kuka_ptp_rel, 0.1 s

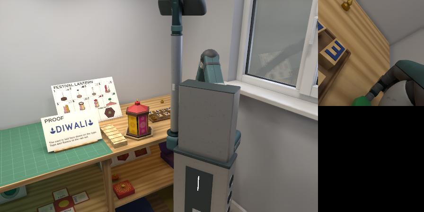R joints -33 45 93 2 -18, 610 361 30, 18 -11 -98, 67 74 4, 24, tips 15 15 124, 16 63 126, 7 44 66. Torso joints 568. Base. Camera -1044 -347 729, 79 49 -37, 53 -85 -1

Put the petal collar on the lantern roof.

PTP_REL {A1 -0.94, A2 -1.87, A3 1.00, A4 1.41, A5 -0.20}
GRIP(9.0)
SET_thumb({thumb_x 0.2, thumb_y -4.0, thumb_z 0.0})
SET_index({index_x -1.0, index_y 3.0, index_z 1.0})
SET_middle({middle_x 0.0, middle_y 1.0, middle_z 0.6})
